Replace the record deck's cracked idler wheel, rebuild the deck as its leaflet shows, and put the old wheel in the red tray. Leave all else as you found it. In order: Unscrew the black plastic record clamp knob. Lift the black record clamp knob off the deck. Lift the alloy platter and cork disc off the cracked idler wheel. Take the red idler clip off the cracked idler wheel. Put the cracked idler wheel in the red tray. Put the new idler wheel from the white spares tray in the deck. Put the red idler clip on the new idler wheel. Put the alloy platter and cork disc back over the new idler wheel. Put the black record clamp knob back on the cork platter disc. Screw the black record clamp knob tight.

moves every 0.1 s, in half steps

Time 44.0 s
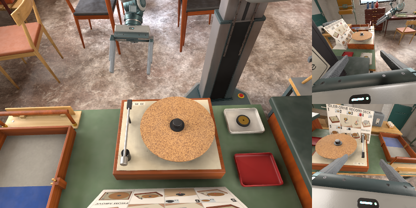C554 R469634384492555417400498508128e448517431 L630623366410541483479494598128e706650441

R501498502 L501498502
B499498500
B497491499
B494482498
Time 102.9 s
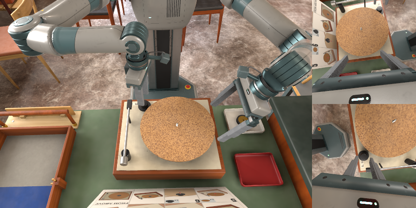C554 R481651367500600500475500403044e398592386 L545649339453588499500500600128e625621401

R494440465497492482500
R489468446497486472500
R490490433496480465500
R486504421494478459500
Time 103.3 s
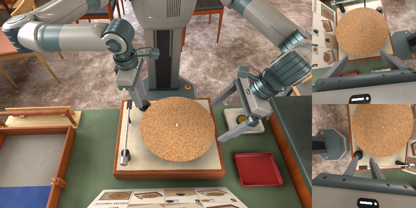C554 R480646359515599499483502402044e393592389 L545649339453588499500500600128e625621401

R485510416493478458500
R485512414492478456500
R485512416493480458500
R487512430494482465500
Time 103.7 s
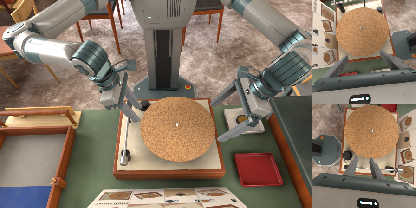C554 R478648345538593500495502400044e385601393 L545649339453588499500500600128e625621401

R490508447495486474500
R493504468497492482500
R497500482
hold
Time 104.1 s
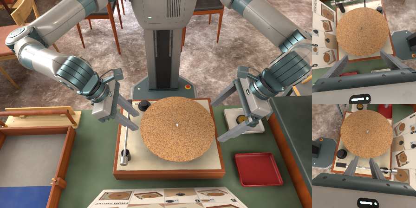C554 R476649339547588501500501400044e383606395 L545649339453588499500500600128e625621401

hold
L501498502
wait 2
R500498503499500498540
R500498503499500498540
R500498503500500500540
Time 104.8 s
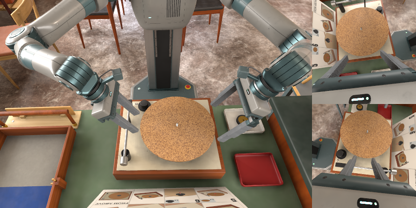C554 R476649339547588500500500400074e383606395 L545649339453588500500500600128e625621401

R500498503500500500540
R501498502500500500540
R501498502500500500515
hold
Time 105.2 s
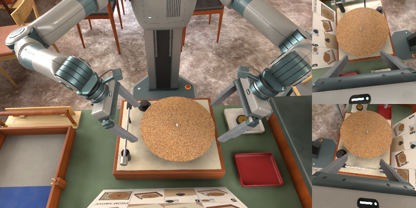C554 R476649339547588500500500400128e383606395 L545649339453588499500500600128e625621401

hold
R501508502 L500508503
R502524503 L499526506
R507538502 L498542507502500499500
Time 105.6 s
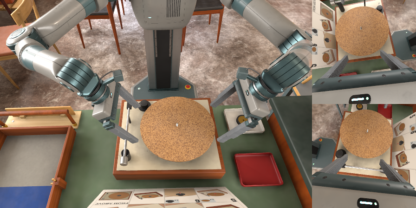C554 R477651339547588500500500400128e383607395 L545651339453588500500500600128e625622402

R511544502 L495550506
R514542502 L490546503
R517540502e512518496 L485544504
R520534503e514516495 L482534503
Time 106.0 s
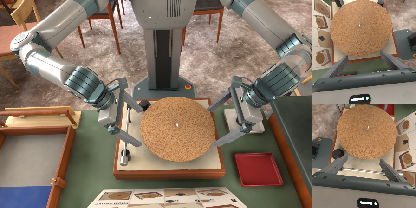C554 R479658339547588500500500400128e384610395 L544659339453588500500499600128e625626403

R520528503e515514494 L478522504498500501500
R522520503e517514492 L474512502500500503500
R524510502499498498500e516506491 L470504503
R525504504e516506491 L472500503501500504500
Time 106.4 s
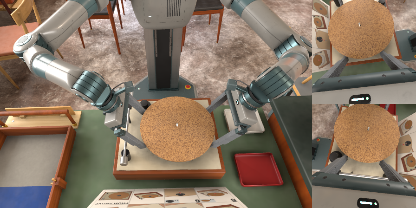C554 R482661339547588500500500400128e386612394 L541661339453588500499500600128e624627403

R525500504499498496500 L468498504
R531500504 L468500504499500506500
R534500505500500493500
R536500505
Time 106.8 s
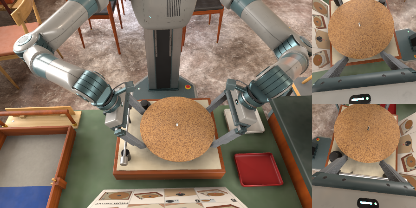C554 R482661339546589500500500400128e387612394 L541661339454589500499500600128e623627402

hold
hold
R534500505 L465500504
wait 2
R534494505 L465492504
R535486506 L465486504
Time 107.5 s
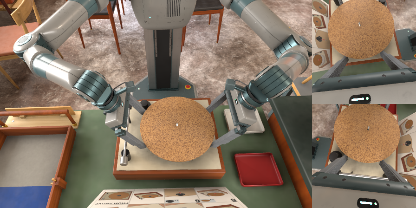C554 R482661339546589500500500400128e387612393 L541661339455589500499500600128e623627402

R535474506 L465474504
R533462508 L466462505
R533450508 L465452506
R533446508 L465448506
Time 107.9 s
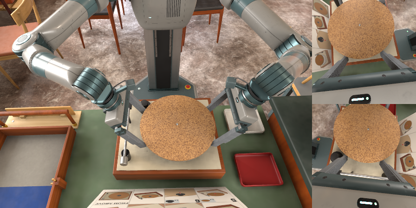C554 R482658339545589500500500400128e387610393 L541658339455589500499499600128e623625401

R533446508 L464448505
R534446505 L465448504
R534450505 L465452504
R535456506 L466456505
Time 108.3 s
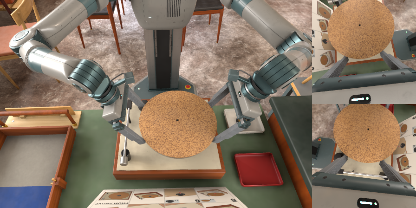C554 R482651339545589500500500400128e387606392 L541651339455589500499499600128e623622400

R533464508 L466466505
L466474505
hold
R534486505
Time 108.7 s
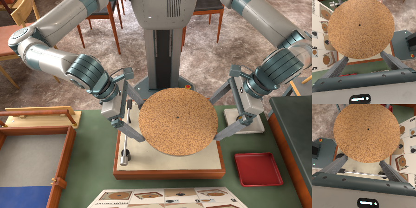C554 R482648339545589500500500400128e387605392 L541648339455589500499499600128e623620399

hold
hold
hold
R536490485502500489500 L470492483501500512500
R541490464503500488500 L473492460503500510500
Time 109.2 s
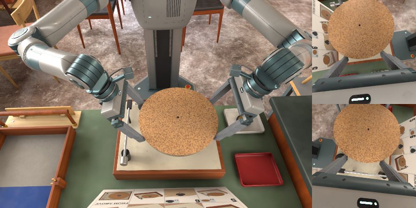C554 R482648338545589501500500400128e388604392 L541648339455589500499499600128e622620399

R544490445506500488500 L476492441506500511500
R545492436506500488500 L478492434506500511500
R546494435507500490500 L478494434506500511500
R546496438507500490500 L478498437507500510500
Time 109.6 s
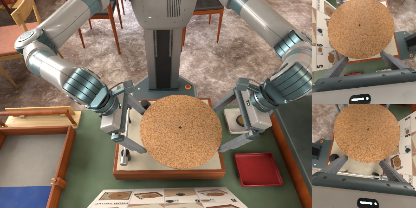C554 R484648328545589505500505400128e396604387 L543648329455589504499495600128e616617394

R542506453512500489500 L474508452511500512500
R542516469517500490500 L472518466516500511500
R538528484520500490500 L470528483520500510500
R536532495520502490500 L468532494520498510500
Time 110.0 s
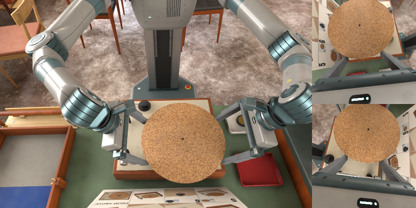C554 R485651321545588513501514401128e407604383 L544651322455588513499485599128e607614389

R535532504517502490500 L466532501517498510500
R535528506513502490500 L465528504513498510500
R533522508507502490500 L465522504
R535516506 L465516504
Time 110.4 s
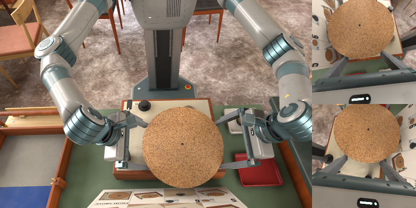C554 R485658321545587521501523403128e413607381 L544658321454587520499477597128e602615387

R535510506 L465510504
R535504506 L465504504
L465500504
hold
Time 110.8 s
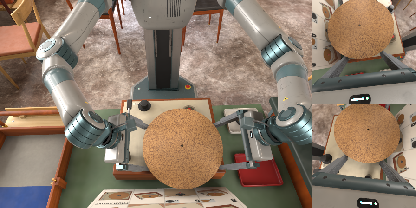C554 R485659321546586521501524403128e413608381 L544659321454586521499476597128e602616387

hold
R524498505500502493500 L477498502498500507500
R512498503499502496500 L488498501499500506500
R502496503 L498496501498500504500
R491494502499500498500 L507494500500500503500
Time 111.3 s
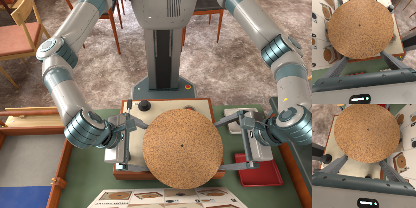C554 R485659321546586521501524403128e413608381 L544660321454586521499476597128e601616387

R482484499 L515484496498500501500
R474470495 L521470494
R471456492 L522456493
R476450491 L517448492
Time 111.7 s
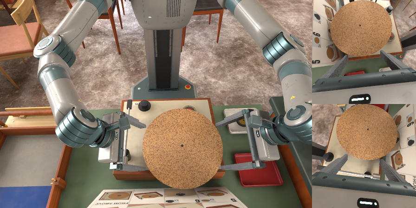C554 R482655319547586521501523403128e412606381 L547655320453586521499476597128e602614387

R481448492 L511446492
R488450491 L504450492
R492460493 L501462494
R496474498 L500474497
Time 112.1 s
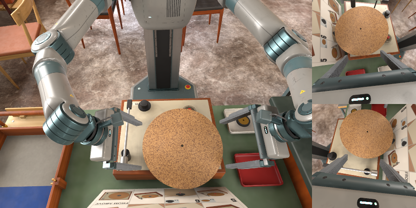C554 R480648318547586521501523403128e412602381 L548648318453586521499476597128e601609386

hold
hold
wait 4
R501498504 L499498506
hold
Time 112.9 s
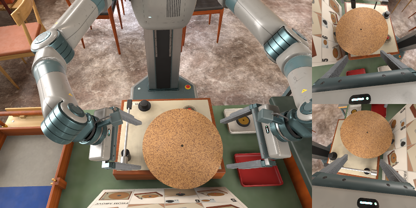C554 R480647317547586521501523403128e413601381 L548647318453586521499476597128e600607385

hold
L501498504
hold
hold
R503494520496508498460 L493494520496490501460
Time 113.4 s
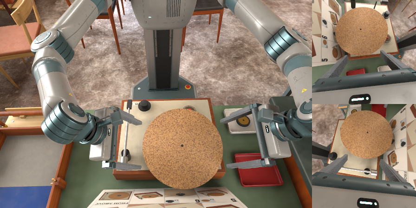C554 R480647318547586521501523403125e413601381 L549647318453586520499476597125e600608385

R506490538490516497460 L487488540491482502460
R509484558486524495460 L480482560486472501460
R514478575484530495460 L475474574482466503478
R514478585482536493460 L472472583481460504500
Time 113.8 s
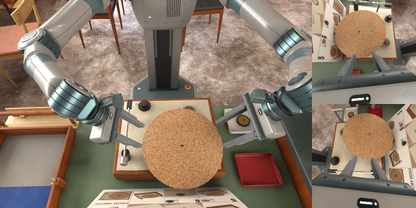C554 R481645326550586508488516402046e399603386 L546645326451587506484484598066e613614392

R516478591481538492471e390504560 L472472589481458504500
R517478592478540491500e400498560 L473474590481456504500
R523480590478540491500e418498554 L476478588481456504500
R533484588479538488500 L483484580479456508500
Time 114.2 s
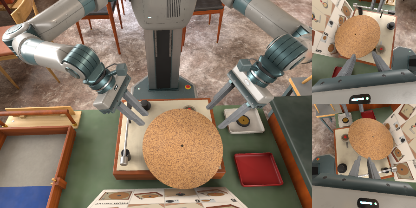C554 R484642340552584486467505406026e382603396 L542641340452586484461495592066e628619403

R551492584481534484500 L491494574478460511500e563534568
R572502579482530479500 L499506568477464520500e564544579
R593514567481524474500 L505514564476468525500
R612522559483518470500 L512522559476470531500
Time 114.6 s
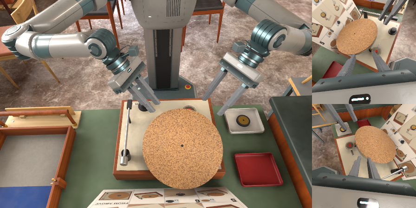C554 R495643351557576468452499413026e377606399 L541643350449578463443502582066e639624415

R621528551483514470500 L518528554475472534500
R622528546484512469500 L522530549477474532500
R613528540485512474500 L521528542479478528500
R594522532488510477500e564588485 L517520532482484523500
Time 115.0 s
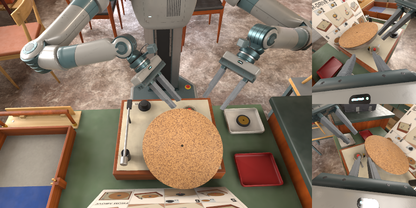C554 R514648358565563457445499416026e387620396 L545647358444563446431501573066e650632434

R567516522490508483500e550566490 L510514523489490516500
R541510514493504488500 L505506514494494509500
R522506509 L500502507
R509502506
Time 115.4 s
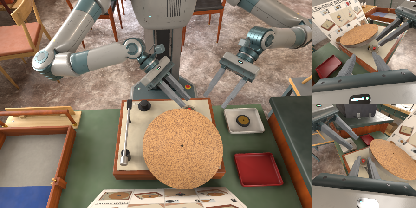C554 R522650360567558454443500418026e393629394 L546649360442558442429500570066e653635442

hold
hold
R500498503
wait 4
R498498501 L497498500
hold
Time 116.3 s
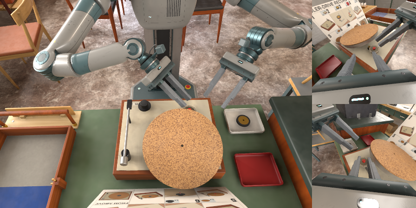C554 R522651360568557454443500418026e394630394 L546649360442558442429500570066e653635442

hold
hold
hold
R505510496
R511522492
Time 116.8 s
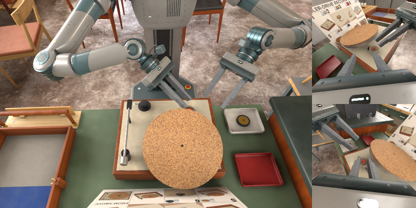C554 R522651360568557454443500418026e394630394 L546649359442558442429500570066e653635442

R516530488
R518530487
R514524489
R511518492
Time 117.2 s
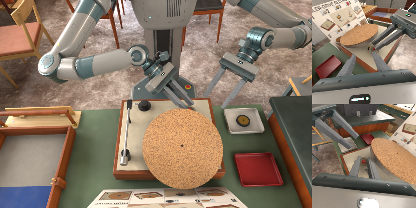C554 R525656358568557454443500418026e396634394 L546649359442558442429500570066e653635442

R508512494
hold
R503504500
hold
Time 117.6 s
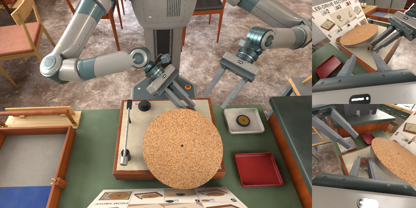C554 R526658357568557454443500418026e398635394 L546649359442558442429500570066e653635442

hold
R498498501
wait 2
R498498501500502500474
hold
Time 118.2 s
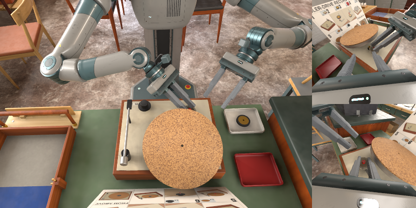C554 R526658357567557454443500418013e398635394 L546649359442558442429500570066e653635442

hold
hold
R498496501
R498490501
R498484501
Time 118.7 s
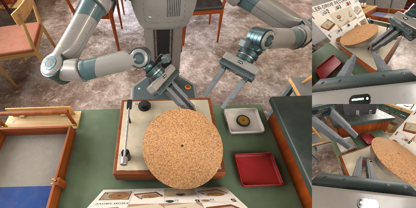C554 R526658357567558453443500418013e398635394 L546649359442558442429500570066e653635442

R500476503
R486472505
R470474510e468476507
R441482514e438476524
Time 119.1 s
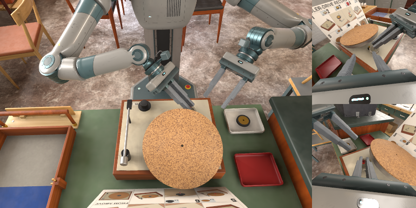C554 R525654357567557453443500418013e397633394 L546649359442558442429500570066e653635442

R411494522e411478545 L497498502
R395504524e396484561
R395508524e395484567
R413506521
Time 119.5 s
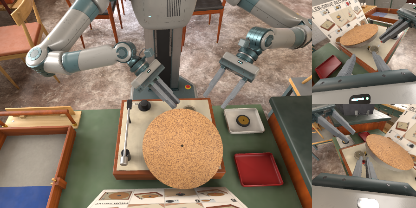C554 R510654360567557453443500418013e382630402 L546649359442558442429500570066e653635442

R439504516
R463502510
R480500507
R488500504
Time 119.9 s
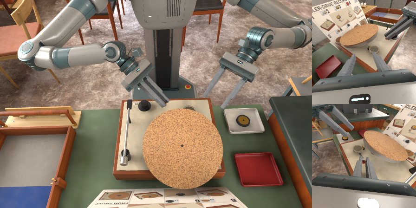C554 R502655362567557453443500418013e374628408 L546649359442558442429500570066e653635442

hold
hold
hold
hold
L476506505507494492500
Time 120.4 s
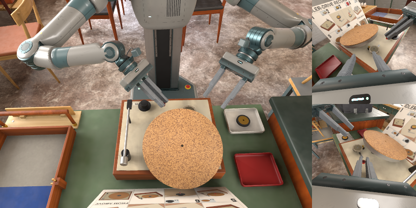C554 R502655362567557453443500418013e374628408 L546649359442558442429500570066e653635442

L452514509515488486500
L425522514523482480500
L414524512526478478500
L420524510525480476500
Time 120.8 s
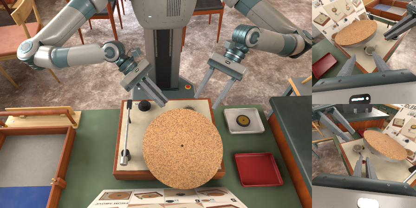C554 R502655362567558453443500418013e374628408 L536652361452568444424499565066e641640427

L432524503520484480500
L451524494512490486500
L462526486507494492500
L473526480
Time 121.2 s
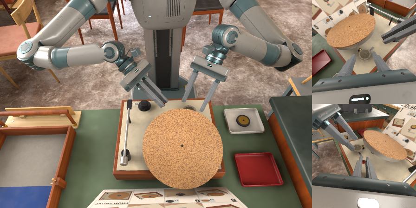C554 R502655362567557453443500418013e374628408 L527656360462576447419500559066e626643412

L477526480
L485520484
L490512490
hold
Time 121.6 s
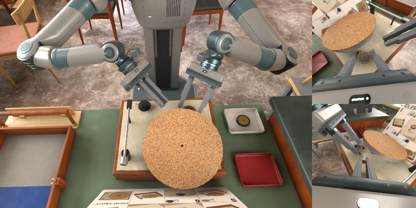C554 R502655362567557453443500418013e374628408 L524660357463577448419500558066e623645411

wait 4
L501498502
hold
hold
L501498502500500500460
L501498502500500500460
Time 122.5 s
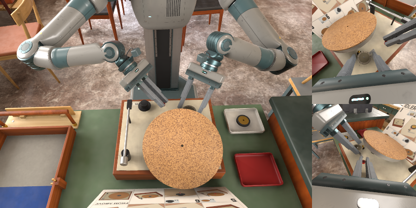C554 R502655362567557453443500418013e374628408 L524660356463577448419500558066e623645411

L501498502500500500460
L501498502500500500490
L501492502500500500490
L501482502500500500490
L501470502e502480489
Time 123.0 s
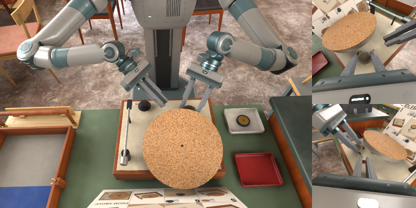C554 R502655362567557453443500418013e374628408 L524660356463577448419500558052e623645411

L501464502e501476484
L513466500e512476493
L536470498500498500500
L570478493500496500500
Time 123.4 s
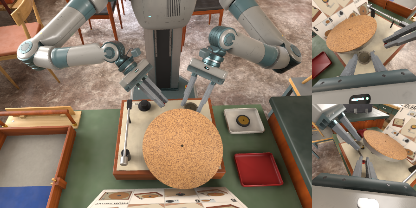C554 R501655362567557453443500418013e374628408 L526655356463577448419500558052e624641409

L602486489498494501500
L624494482498492501500
L636498471498490501500
L627500459500484500500
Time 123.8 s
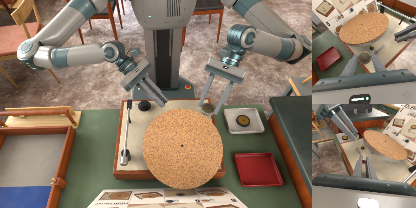C554 R502655362567557453443500418013e374628408 L543653353464576446417500555052e638637420

L608502451500476500500
L588504444500466500500
L572506439499458498500
L561506434499454498500
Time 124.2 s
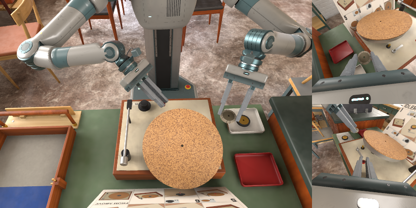C554 R502655362567557453443500418013e374628408 L559654345473577442409499541052e643635426

L553506428499452498500e470506467
L551508422499450498500
L552508419499450498500
L550508417499450498500
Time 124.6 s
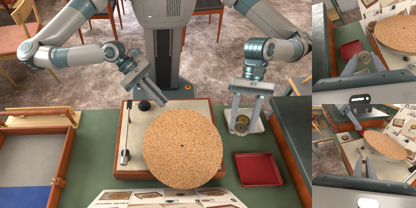C554 R502655362567557453443500418013e374628408 L568656332490577437401500516052e639636421

L550508420499450498500
L548508424499450498500
L546508431499450498500
L540512440497452500500
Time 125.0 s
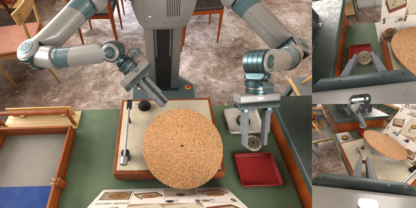C554 R502655362567557453443500418013e374628408 L576658320507577436401500489052e631638413

L536518448497456500500
L531534454499464498500
L526556458500478500500
L520566467
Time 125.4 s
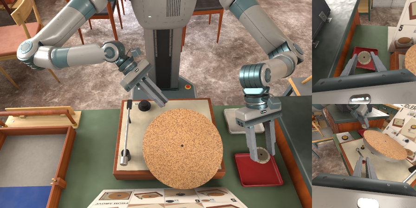C554 R502655362567557453443500418013e374628408 L581663311521577439405500468052e624640409

L513558480
L506538491
L502520499
L498508501
